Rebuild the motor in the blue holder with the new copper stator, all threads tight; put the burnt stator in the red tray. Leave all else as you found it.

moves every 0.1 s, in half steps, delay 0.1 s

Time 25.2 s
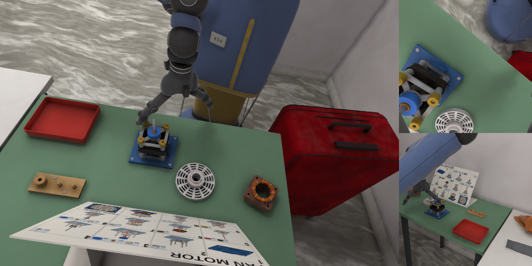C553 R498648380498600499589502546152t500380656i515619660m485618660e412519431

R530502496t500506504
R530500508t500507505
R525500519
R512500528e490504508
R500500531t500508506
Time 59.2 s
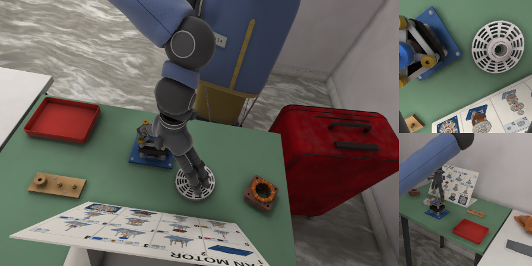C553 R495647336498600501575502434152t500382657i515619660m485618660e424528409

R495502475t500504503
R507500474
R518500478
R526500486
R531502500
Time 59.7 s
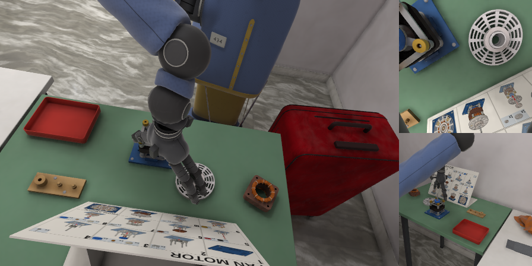C553 R494647330499600502576502435152t500379655i515619660m485618660e424529407

R527502513t500507506e496504499
R519502522t500508506
R510502528
R498504527
R485504526
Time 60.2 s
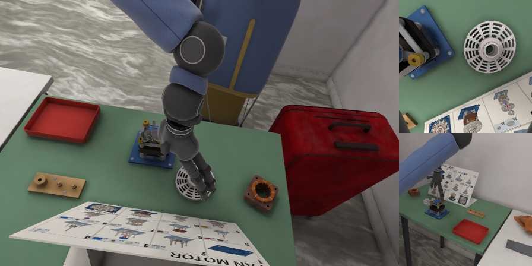C553 R499647333498600502576503435152t500383658i515619660m485618660e427527406

R477504517
R471506506t500502502
R474506491
R480504482t500502502
R491502486t500503502
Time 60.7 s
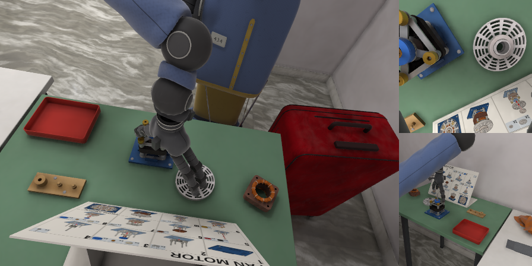C553 R494647335498600501575503434152t500381657i515619660m485618660e423528409

hold
hold
hold
R504500489t500505504e498504498
R508500478
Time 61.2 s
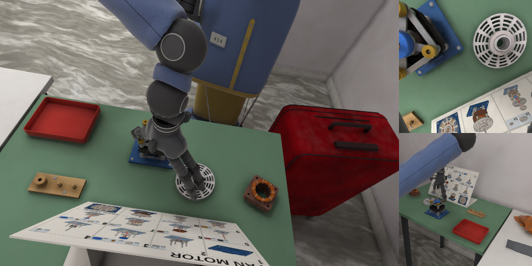C553 R493647333499600501575502434152t500380656i515619660m485618660e422529409

R518500478t500506505
R526502486
R531500500t500507506
R529502510t500508506
R521502522
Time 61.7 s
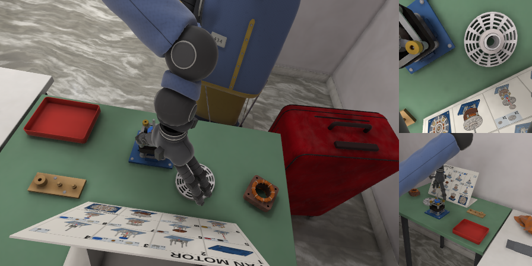C553 R497647329498600502577502436152t500381656i515619660m485618660e427528406

R510504528
R496504529
R487504527t500503502
R484498520e462508524
R485492507t500501501
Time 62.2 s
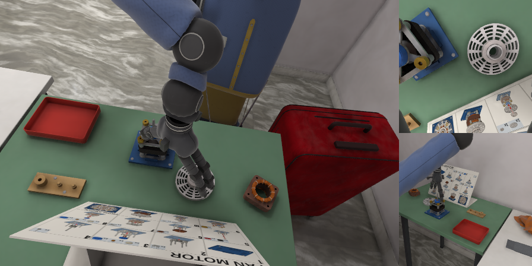C553 R498647335497600502576503435152t500384659i515619660m485618660e426528407

R488486492
R488484484t500499500
R475484489t500499499
R461484500t500497498
R468488505t500497498
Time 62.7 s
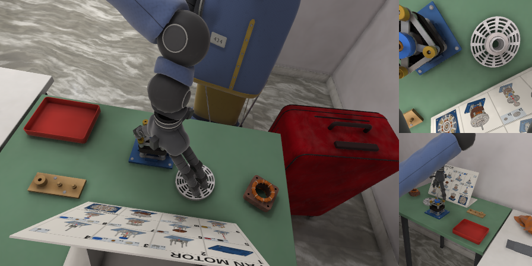C553 R493644333500600500576500435152t500384659i515619660m485618660e422527411

Rt500498498
R502498500
hold
R501498504
R492492512500506500500
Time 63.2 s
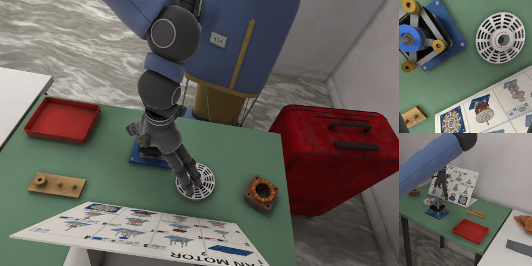C553 R490643334500600500576500435152t500381657i515619660m485618660e419527413

R482488522500512500500e484496522
R468482540500518502500
R456476554500524502500
R449474560500530500500
R449474558502530500500e447500560
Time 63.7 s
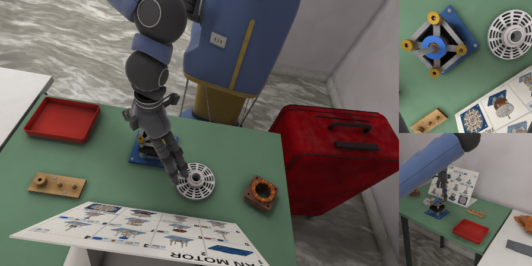C553 R482639343500600500565500424152t500381656i515619660m485618660e413526422

R457478548502524500500
R471484537502518502500
R486492521
hold
R502498502
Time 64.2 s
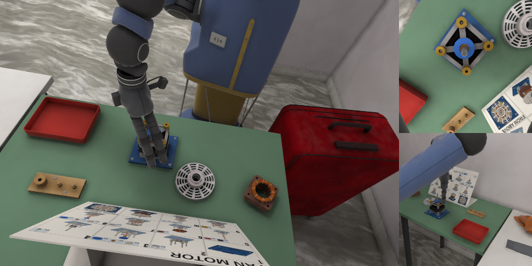C553 R473635352500600500551500414152t500381656i515619660m485618660e403526433

R502496502500500500500
R502496502
hold
Rt500503504i500496503m500497503
Rt500512510i500487509m500488509
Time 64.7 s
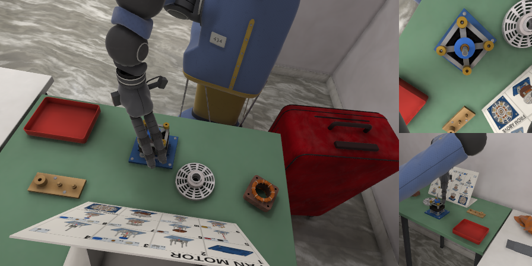C553 R473635352500600500551500414152t500381657i515619660m485618660e403526434

R502498502t500520516i500486511m500486511
Rt500522515i500482512m500481512
Rt500517511i500485509m500483510
Rt500509505i500486507m500486507
hold
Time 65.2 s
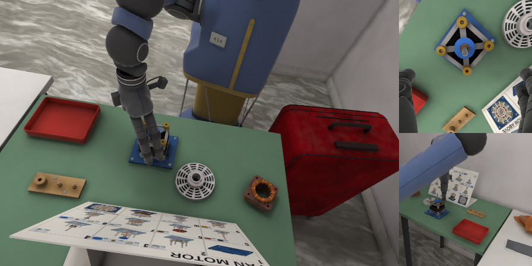C553 R473635352500600500551500414152t500406676i515597675m485596675e403526434

hold
R502502502t500504500i500493501m500494501
R502508502t500512500i500486501m500487500
R502516502t500512500i500487500m500488500
R503520503500502500500t500510500i500489500m500489500
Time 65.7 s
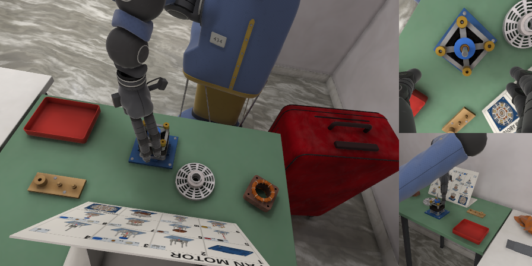C553 R473637352500600500551500414142t500417677i515581678m485581679e403527433

R503520503t500507500i500489500m500489500
R502516502t500506500i500488500m500489500
Rt500506500i500488500m500489500
Rt500507500i500488500m500489500
R502498502t500507500i500488500m500489500
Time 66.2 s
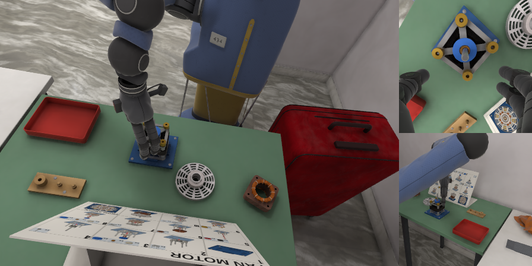C553 R473641353500600500550500414113t500428677i515563678m485565678e401530432

Rt500508500i500488500m500489500
Rt500509500i500488499m500488500
Rt500509500i500488494m500488497
Rt500509499i500488488m500488491
Rt500509500i500487484m500487485
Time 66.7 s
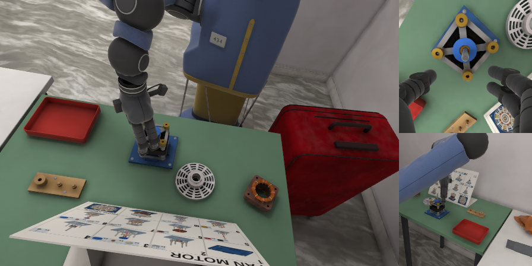C553 R473641353500600500550500414081t500441677i515544674m485546676e401530432

Rt500509500i500489488m500488485
Rt500512493i500490494m500490491
Rt500512488i500491498m500490496
Rt500512484i500494499m500494499
Rt500512488i500496500m500494500
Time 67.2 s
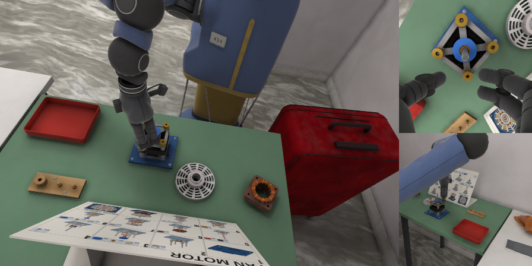C553 R473641353500600500550500414046t500459668i515527660m485528660e401530432

Rt500509493i500498500m500497500
Rt500507498
Rt500505500
Rt500505500
hold
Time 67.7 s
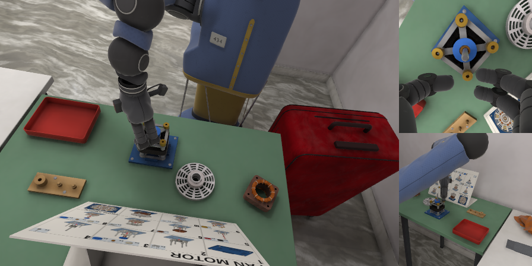C553 R473641353500600500550500414030t500472659i515524660m485524660e401530432

hold
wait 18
R502500502
R502512502e499504496
R502526502
R504528501
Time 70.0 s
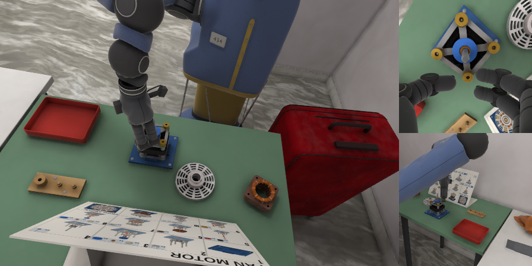C553 R473643353500600500550500414027t500474658i515524660m485524660e402530431

R502524502
R502512502
hold
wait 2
Rt500504500i500495500m500495500
hold
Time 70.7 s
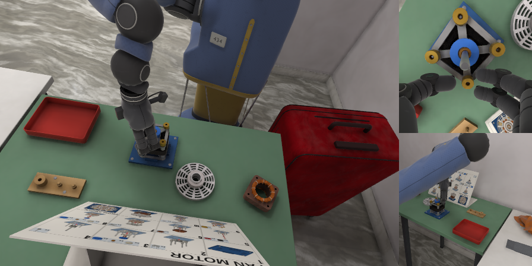C553 R473648353500600500550500414027t500474658i515524660m485524660e401532429

Ri500495500m500495500
Rt500503500i500495500m500495500
Rt500503500i500495500m500495500
Rt500503500i500495500m500495500
Rt500504500i500495500m500495500
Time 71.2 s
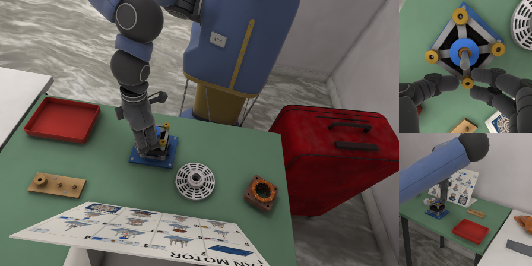C553 R473648353500600500550500414015t500480659i515517660m485517660e401532429

Rt500504500i500495500m500495500
Rt500504500i500500499m500499500
Rt500500499i500499499m500499499
Rt500503498i500496498m500496498
Rt500505496i500493497m500494496
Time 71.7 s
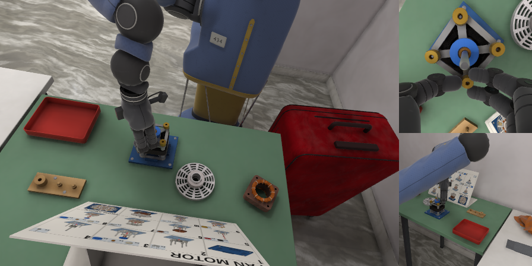C553 R473648353500600500550500414008t500483659i515514660m485514661e401532429

R502496502t500507496m500493496
R502494502i500493497m500493496
R502484502m500493497
R500472502
R494466501
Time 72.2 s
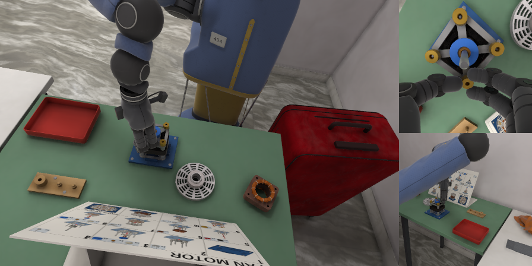C553 R473647353500600500550500414005t500484657i515512660m485512660e401532430

R484472499
R465484499e486500521
R446494497e479504527
R442502496
R456512497
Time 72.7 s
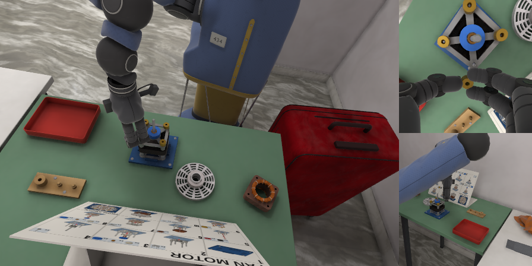C553 R466642352500600500550500414005t500484658i515512660m485512660e398530435

R465532499
R465556499
R461576498e472544494
R456586497e472548494
R461580498e474546493
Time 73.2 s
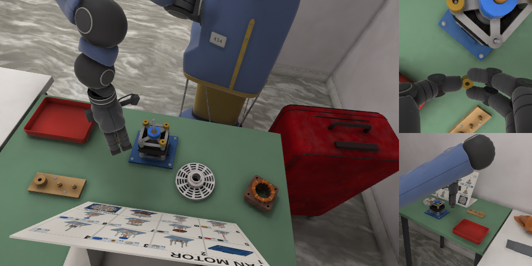C553 R454653352500600501551500414005t500484658i515512660m485512660e392538436

R473564500
R488546501
R498532502
R500520502
hold
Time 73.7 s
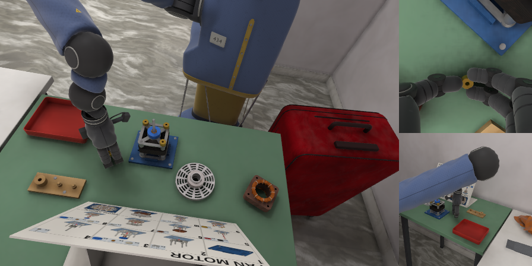C553 R448670351500600501551501414005t500484658i515512660m485512660e388547434

hold
R502498502
hold
Rt500503499i500497499m500496498
Rt500501500i500499500m500499500
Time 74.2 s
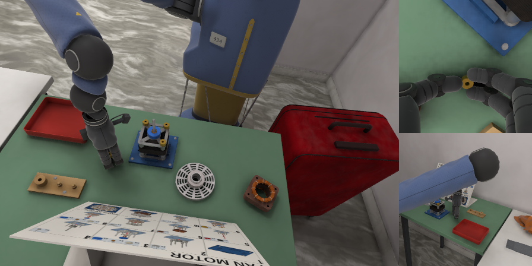C553 R448671351500600500551500414005t500484658i515512660m485512660e388547434

Rt500498500i500501500m500502500
Rt500497500i500503500m500503500
Rt500496500i500504500m500504500
Rt500492501i500510500m500510500
Rt500493500i500511500m500513500
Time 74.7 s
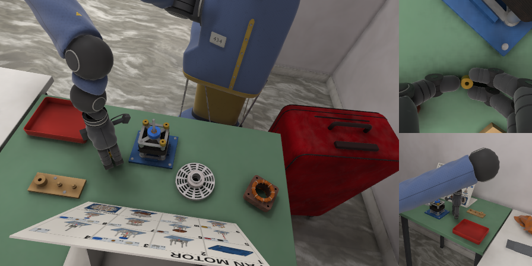C553 R448671351500600500551500414013t500480658i515515660m485515660e388547434

Rt500496500i500508500m500512500
Ri500503500m500505500
Rm500501500
R502486502m500498500
R505466503
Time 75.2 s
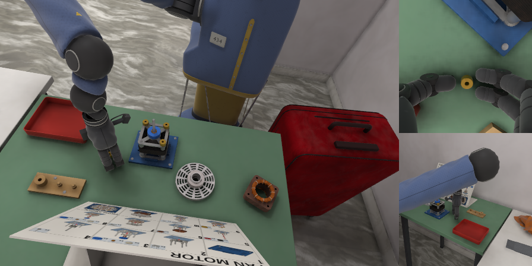C553 R448671351500600500551500414029t500474658i515524660m485526660e388547434

R511440506500498500500e510470516
R522416510500494500500e516456519
R534402513500492502500e520452518
R540400514500492502500e522452518
R547404517500490500500e526452517
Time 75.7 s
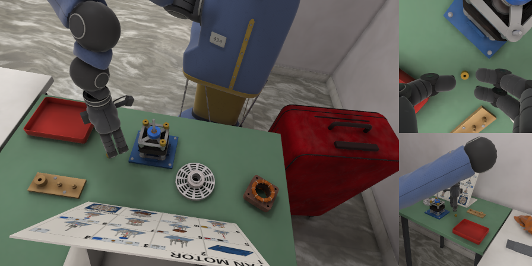C553 R452652353500600500554500416028t500474658i515524660m485525660e391538438

R556410521500488500500e528452515
R565418525502486500500e530454508
R569428526502484500500
R576444529502482500500
R582464531502480500500
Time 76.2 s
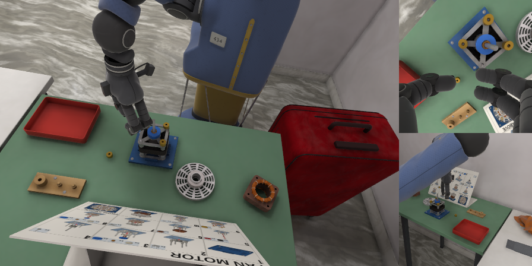C553 R468631359500600500564500423028t500474658i515524660m485525660e398525442

R582482531502480500500e530478485
R576492531502482500500
R560500524500486500500
R538510516500492498500
R524530509502496498500
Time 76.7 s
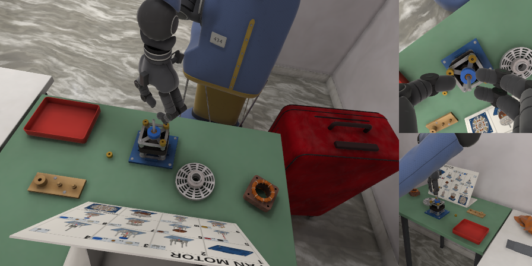C553 R486628366499600500575501434028t500474658i515524660m485525660e407519438

R520556508502496498500e494526471
R520570506500496500500e494530464
R514566507500496500500e491532467
R509552506e491530475
R505536503e489524486
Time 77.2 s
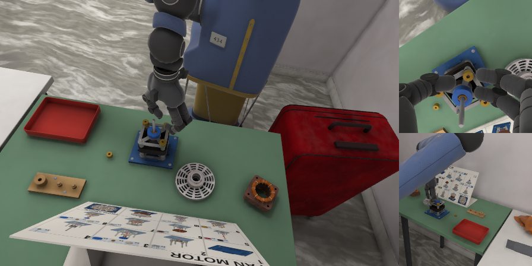C553 R490644367499600501577501436028t500474658i515524660m485525660e407524430

R502520502
hold
R502500502
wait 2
Rt500505500i500495500m500495500
hold
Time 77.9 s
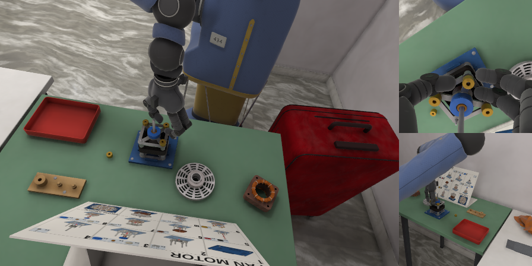C553 R490648367500600500577501436027t500474658i515524660m485524660e406527428

Ri500495500
Rt500503500i500495500m500495500
Ri500495500m500495500
Rt500503500i500495500
Rt500503500i500495500m500495500
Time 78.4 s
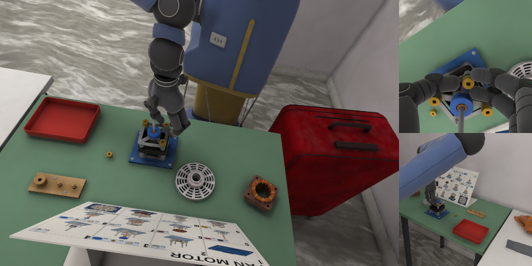C553 R490648367500600500577500436014t500480658i515516660m485517660e406527428

Rt500504500i500495500m500495500
Rt500504500i500495500m500501500
Rt500501500i500500499
Rt500501498i500498498m500497498
Rt500503497i500496497m500493497
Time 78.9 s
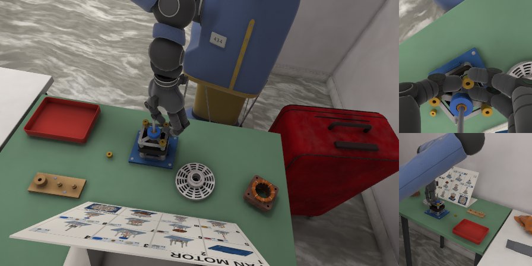C553 R490648367500600500577501436008t500484659i515513661m485516660e406527428

Rt500504497
R502494502i500495498
R500486502t500504498
R500472502t500505498i500495498m500493497
R508466507t500504498i500496498m500494497
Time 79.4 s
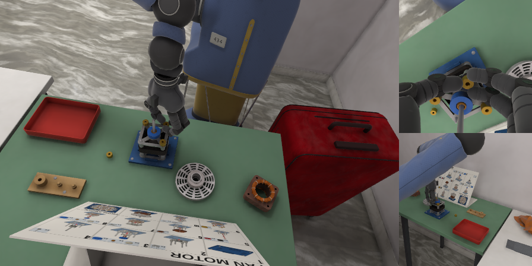C553 R490646367500600500577500436006t500485657i515511660m485514660e406527428

R521472512i500497499m500495498
R534490517t500503499i500498499
R544508523e517496482
R546530525t500504499i500497499m500494498e516506472
R544554523e514520458
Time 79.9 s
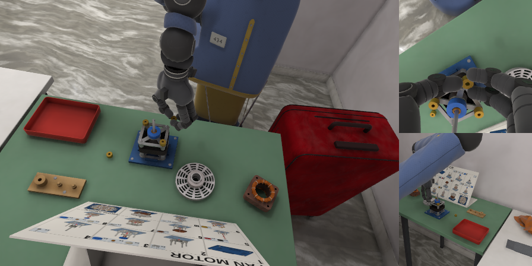C553 R497644371499600500577501436006t500484658i515511660m485514660e409524428

R540576522m500494497e511536447
R539586520t500505497i500496498m500493496e513544438
R535582519t500506497i500495498e512546442
R526566515t500507496i500495497m500492495e509540455
R515548511e502532471
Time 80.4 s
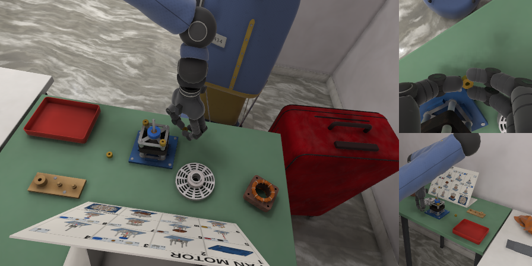C553 R506664376499600501577501436005t500485658i515510660m485514661e415532413

R507534505t500507497e496526480
R502520502t500506497i500496498m500493496e494520489
R502508502t500504498i500497499m500494497e493512495
Re494504501
Rt500505498i500496499m500493497
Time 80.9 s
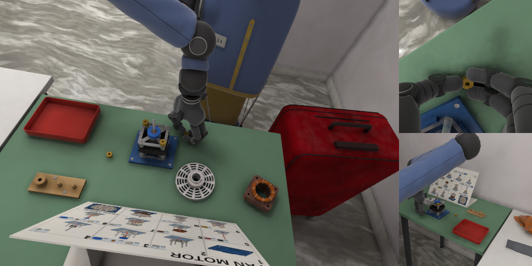C553 R508671377500600500577500436005t500485658i515510660m485513660e416537408

Rt500506498
Rt500503498i500498499m500496498
Rt500500499i500500499m500499500
Rt500498500i500502500m500502500
Rt500497500i500503500m500503500
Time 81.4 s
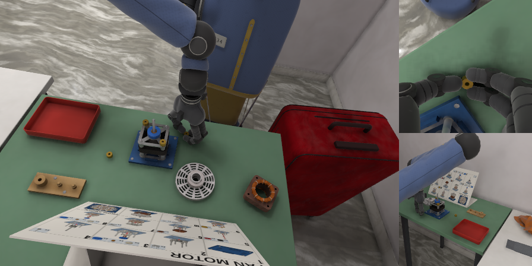C553 R508671377500600500577500436006t500483658i515510659m485513660e416536408

Rt500497500i500505500m500505500
Rt500492500i500512500m500509500
Ri500513501m500510501
Ri500509501m500506501
Rt500499501
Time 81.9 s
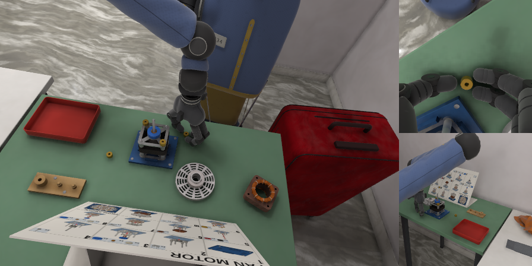C553 R508671377500600500577500436025t500475658i515522660m485523660e416537408

Rt500500501m500501500
R502486500
R502466500
R497440495500492500500
R491416488500480500500e488456550
R487402478500470500500e490448557
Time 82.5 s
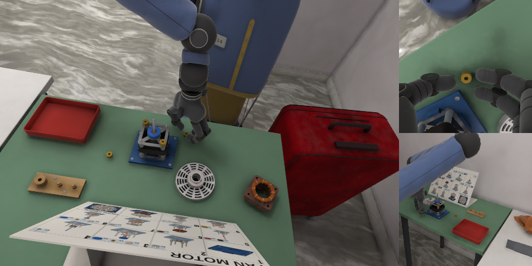C553 R507665376500600500578500438027t500475659i515524660m485524660e415533412

R484398475500466500500e494450557
R484406473500464500500e497458552
R482416473500464502500
R482428473500464502500
R484436473500464502500
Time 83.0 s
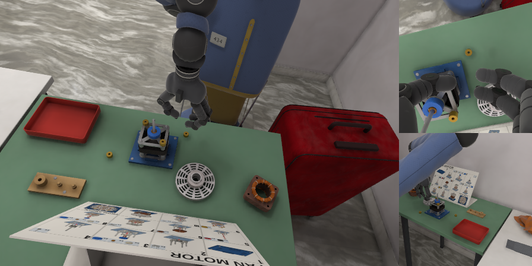C553 R503640370500600500593500464027t500475659i515524660m485524660e414521426

R484450475500464500500
R484466475500464500500e505484515
R484480473498464502500
R484488473498464502500
R484496475498464500500
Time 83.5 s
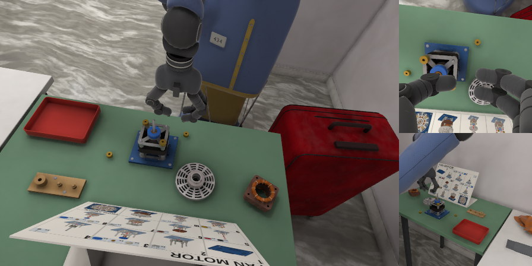C553 R497629362500600500600500497027t500475659i515524660m485524660e416515431

R482500473498464500500
R482506473500464500500
R484516475500464500500e504504491
R484532475498464500500
R484550475498466502500
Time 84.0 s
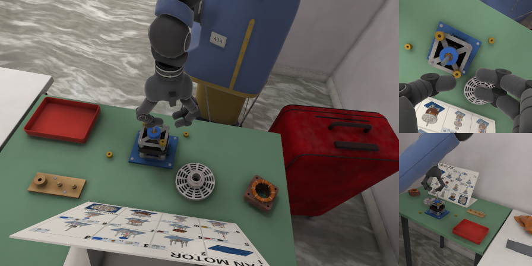C553 R492631355501600501595499530027t500475659i515524660m485524660e416516430

R487560478498470500500
R493560485498480500500
R497548495498490500500e493524479
R500534500e497516486
R502520502
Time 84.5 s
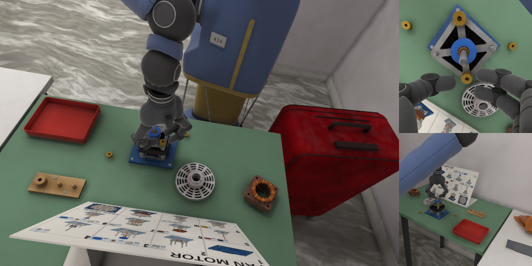C553 R489645350500600501586500550027t500475659i515524660m485524660e415522423

hold
hold
hold
hold
Rt500505500i500496500m500496500
Ri500495500m500495500
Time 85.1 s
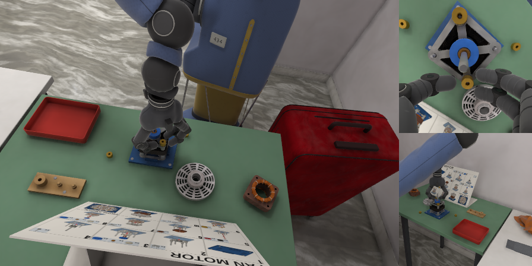C553 R489648350500600500586500550027t500475659i515524660m485524660e415523423

Rt500505500i500495500m500495500
Rt500503500i500495500m500495500
Rt500503500i500495500m500495500
Rt500503500i500495500m500495500
Rt500503500i500495500m500495500
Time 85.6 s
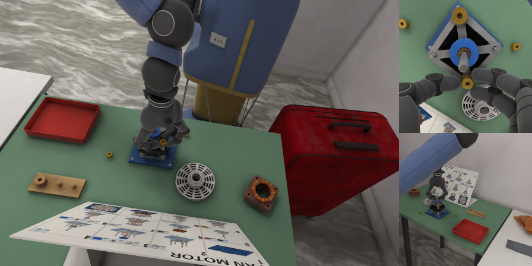C553 R489648350500600500586500550014t500481659i515517660m485517660e415523423

Rt500504500i500495500m500495500
Rt500499500i500499500m500499500
Rt500502498i500498499m500499499
Rt500505496i500496497m500497497
Rt500507495i500494496m500495496
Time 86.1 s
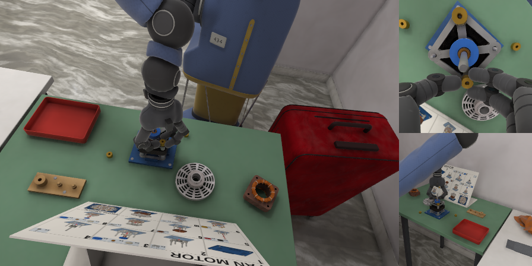C553 R489648350500600500586500550009t500483659i515513660m485513660e415523423

Rm500495498
R502496502t500507497i500494497m500495498
R502490502t500506498
R502476502
R501460504m500495498
